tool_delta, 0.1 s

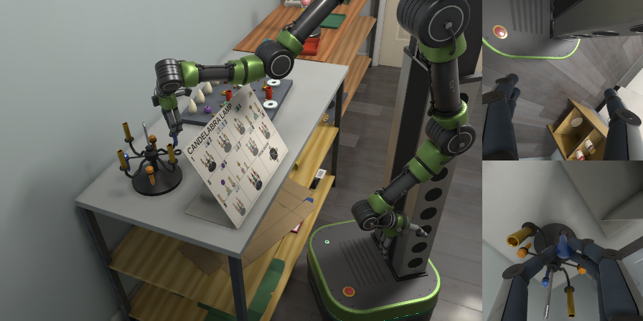R -288 822 1227, 1 100 -1, 51 -1 -86, 16, tips 0 -16 145, 12 17 146, -12 16 146. L 464 1199 1002, 39 92 7, 91 -39 16, 126, tips 0 75 145, 12 -74 147, -12 -74 147. Base. Camera 1810, -5 62 78, 100 7 0

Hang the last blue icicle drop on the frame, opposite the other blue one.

R497502507500499500485t500509497i500492497m500493497 L500500500500500500500 B500500500
